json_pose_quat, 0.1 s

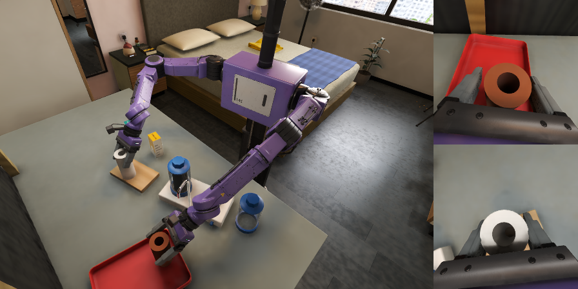R 646 -306 124, 58 -6 -81, -10 -100 0, 61. L 809 59 108, 76 -37 -54, -44 -90 0, 81. Base. Camera 949 352 834, -61 -39 -69, -57 82 4
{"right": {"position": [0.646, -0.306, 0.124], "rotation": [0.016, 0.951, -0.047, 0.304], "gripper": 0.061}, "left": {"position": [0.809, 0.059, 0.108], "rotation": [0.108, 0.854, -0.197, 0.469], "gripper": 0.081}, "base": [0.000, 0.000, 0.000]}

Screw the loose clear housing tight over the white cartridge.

{"right": {"position": [0.645, -0.305, 0.132], "gripper": 0.051}, "left": {"position": [0.804, 0.061, 0.117]}}
